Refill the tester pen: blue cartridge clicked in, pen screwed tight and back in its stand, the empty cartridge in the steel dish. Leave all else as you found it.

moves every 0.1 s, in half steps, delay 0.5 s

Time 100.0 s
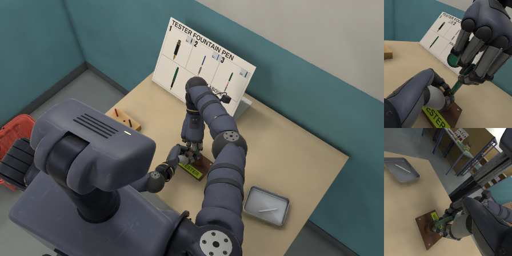C558 R505782412501600500473500404006t514536624i524559625m507557624r491540561l479540554e528709367 L504801412584550522525500403000t515464624i516445626m506454562r490457556l477458551e393758370

R500500498502608500500r500501499l500501499e591514421
R500498498502604500500
R498498496502594502500
R498500498502582502500t502509497m500497499r500501499e547490453
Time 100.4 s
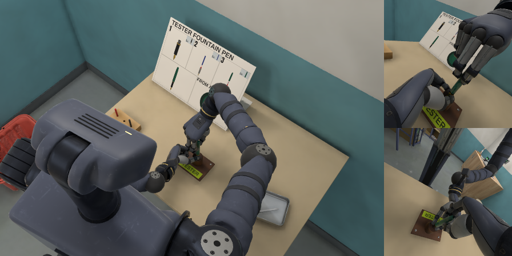C558 R506782412501600500412500453005t514537624i524559625m506556625r490541558l479541552e549713356 L504801412584550522525500403000t515464624i516445626m506454562r490457556l477458551e393758370

R498500498502576500500t502508497i499495498m500498499 Lt506467484i507534481
R498500498502572500500t502508498r500501499e522500469 Lt507464481i508537477
R496500498500570502500t502507498m500498499 Lt507463480i508538476
R496500498500570502500t503509498i498494499m500497499 Lt506468485i507534481r500500499l501500499
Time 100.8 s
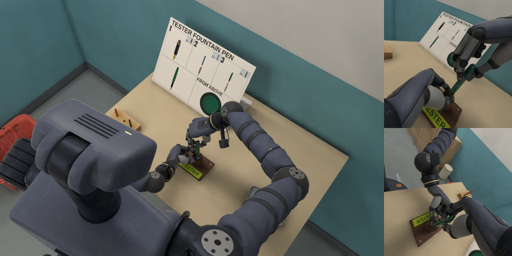C558 R506782412501600499402501520005t514537624i524559625m506556624r490541557l478542551e562715344 L504801412584550522525500403000t515464624i516444626m506454562r490457556l477458551e393758370

R498500500500576500500t503510497 Lt505476490i505526487m500500498r500499498l500500498
R498500500500582500500 Lt505478492i504524489m500500499l500500499
R498500500500590500500t503508498i499495498m500498499 Lt506473488i506529485r500500499
R500500500500600498500t503505498i500496498m500499499 Lt506470486i507533482m500500501r500501501l501500501
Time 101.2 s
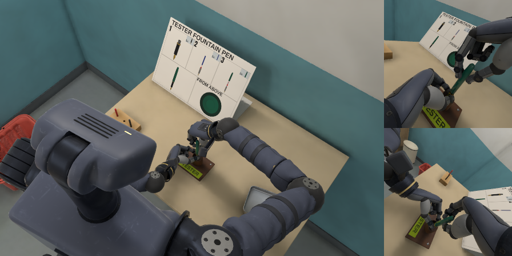C558 R506782412500600499433501574006t514536624i524559625m506556624r490542556l478542551e570714334 L504801412584550522525500403000t515464624i516445626m506454562r490457556l477458551e393758370

R500500502500608498500t503504499i500497499r500500502l500499501 Lt506466483i507536479
R498500502500608498500t502503499i499498499m500500501r500499503l501499503e416554535 Lt507464481i509538477
R498500500500608498500t502505499i499497499m500499500r500499503
R498500500498608498500t502507498i499495498m500498499r500500501e399534546 Li509538476
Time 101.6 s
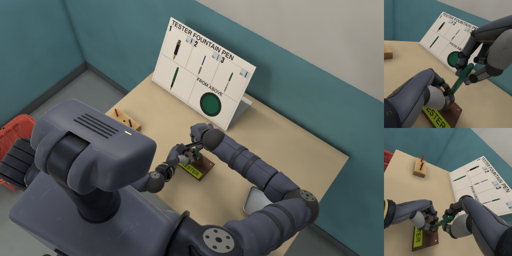C558 R505782412499600499478501598006t514537624i523559626m506556625r490542556l478542551e568722331 L504801412584550522525500403000t515464624i517444626m507454561r490456554l477458550e393758370

R498500498498594498500i499495499l500500499 Lt506464481
R498500498498572498500t502505499i499496499
R498502496496532498500t501502500i500498500m500499500l500500499
R500500496496484498500t500499500i500500499m500500501l500500501
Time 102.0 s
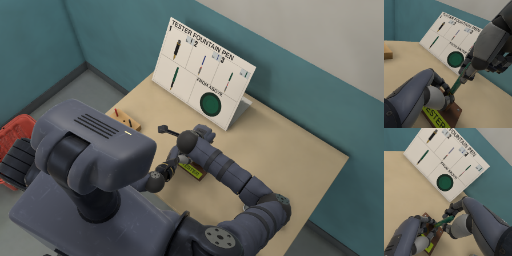C558 R505782412499600501563500578007t515536624i524559625m506557625r490542559l479541553e549738336 L504801412584550522525500403000t516463624i516444626m507454562r490457556l478458550e393758370

R502500498498440500500t500498500i500502500m500502501e559486481 Lt506467484i508535480
R502500498500410500500t500497500i500503500m500503500 Lt504475489i506528486r500499499
R502500498500398500500t500497500i500504500m500505500e596466462 Lt504476490
R500500496500394502500i500503500 Lt504472488i506531484
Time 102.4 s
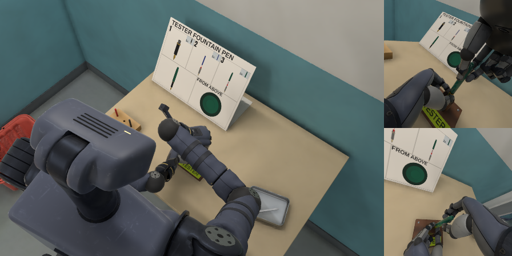C558 R505782412500600501593500537007t514536624i524559626m506556625r490542559l479541552e535741342 L504801412584550522525500403000t516464624i516444626m507454562r490457556l478458550e393758370

R498500496500392502500i500501500 Lt505469485i507534481
R500500498500392502500t500499500m500502500r500499503l500500502e576440474 Lt505472487i507531484
R502500498500398502500r500498503 Lt505474489i506529486
R502500500500408502500r500498503e548426509 Lt504479492i505524489
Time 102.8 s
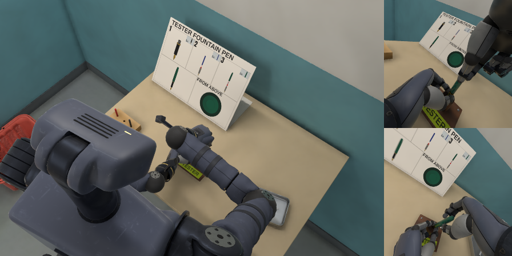C558 R505782412501600500564499577012t514533624i524562626m506559625r490542559l478541554e546738338 L504801412584550522525500403000t516464624i516444626m507454562r490456555l478458550e393758370

R500498500500416502500m500501500r500499503l500500502 Lt505474489i506529485r500501500
R502496500500424502500 Lt504477491i505526488
R504498500500430502500r500500502 Lt504475490i505528487
R504500502500432500500r500500502l500500501
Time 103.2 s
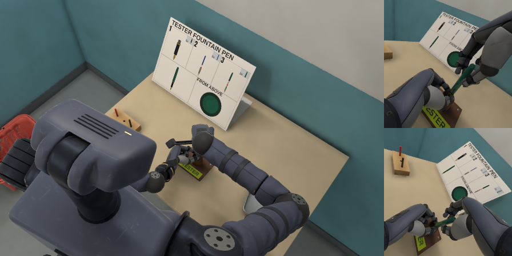C558 R505782412501600500480500598016t514531624i524563625m506562625r490541561l478541555e567724331 L504801412584550522525500403000t515464624i516444626m507454562r490456555l478458550e393758370

R502500504500430500500r500500502l501498503
R498498502500426502500e468522526 Li505528486m500501501
R498498502500422502500e456538528
R500500500500410500500
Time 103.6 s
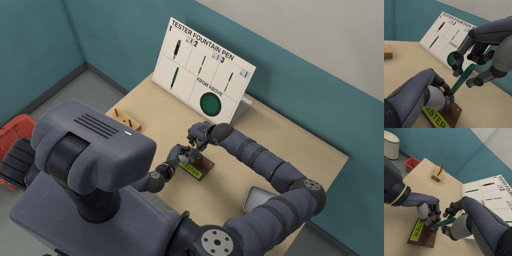C558 R505782411501600500434501575017t514531624i524563625m506563625r490540564l478541557e571713335 L504801412584550522525500403000t515464624i516444626m507454562r490457555l478458550e393758370

R500500500500398500500 Lt505473488i506529485
R500498502500394500500 Lt505469486i507532483
R498500500500392498500 Lt506466483i508535479
R500500500500392498500
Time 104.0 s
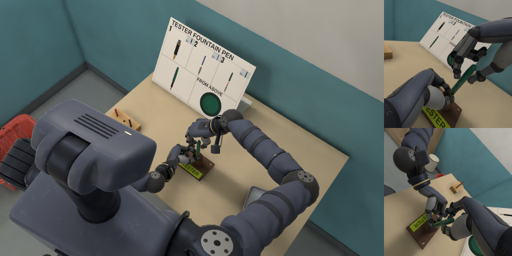C558 R506782412500600500405500530017t514531624i524563625m506563625r490540566l479539560e567712340 L504801412584550522525500403000t515464624i516444626m507455562r490457555l478458550e393758370

R500498502500392498500 Lt505473488i506529485m500499499
R500500500500392496500e399470552 Lt504481493i504521491r500499499
R502498500500396496500t501505500i500495500m500496500 Lt504482494i504520492r500499500
R504498502500414496500m500495500
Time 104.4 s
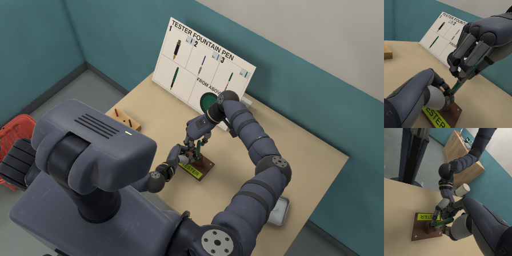C558 R506782412499600500410499456017t514531624i524563625m506563625r490540566l479539560e553715353 L504801412584550522525500403000t515464624i516445626m507455563r490457555l478458550e393758370

R502500502500438496500t500501500i500499500m500499500
R502500500500466498500t500505498i499498499m500498499l500501499
Rt501510497i499495498m500497498r500500497l500500498
Rt501508498i499495499l501500497
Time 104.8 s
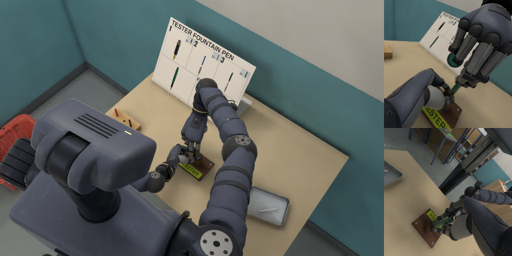C558 R505782412498600500479500402016t515532624i524562626m506563625r490540566l479539560e527709367 L504801412584550522525500403000t515465624i516444626m507454562r490456555l478458550e393758370

R502500500t500504499i500496499m500498500r500500497l501500497
R502500500502504498500t500505499i499495499r500500497 Lt503480492i504522490m500501501r500501500
R500500500502522498500t501506498m500498499r500500497l500500498
R500500498500546500500t501507498i499495498r500500497l500500498
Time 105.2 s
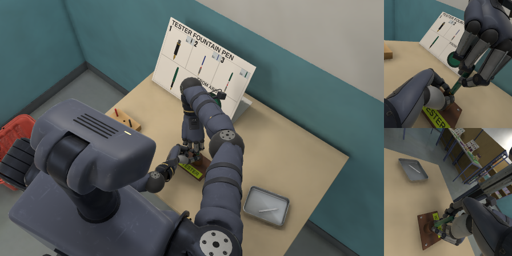C558 R505782412499600499508499400009t515535624i524560625m506560625r490540566l479539559e523708368 L504801412584550522525500403000t515465625i516444626m507454562r490456555l478458550e393758370

R502500498500574500500t501508498i499494498m500497499r500500497l500500498
R502500498500596500500l500501498e570512476
R502500498500606502500t502508498r499501498l500501498
R502500498502608502500t503509497i499494498l500501498
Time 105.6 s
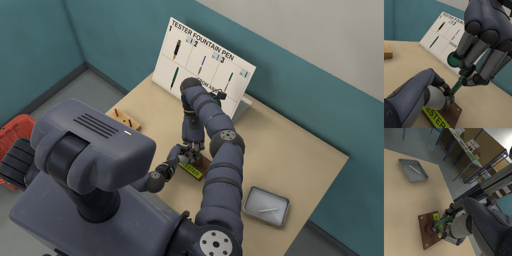C558 R505782413500600500501500400007t515536624i524560626m506558625r491540561l479539556e523709368 L504801412584550522525500403000t516465624i517444626m507455563r490457556l478458550e393758370

R502500498502608500500m499497498r500501499e606522432
R502500498500608500500r500501499l500501499
R500500498500608502500t503507498m500497499l500501499e589516421 Lt504476491i504526488
R498500498502606502500t503508497r500501499 Lt505473488i505529485
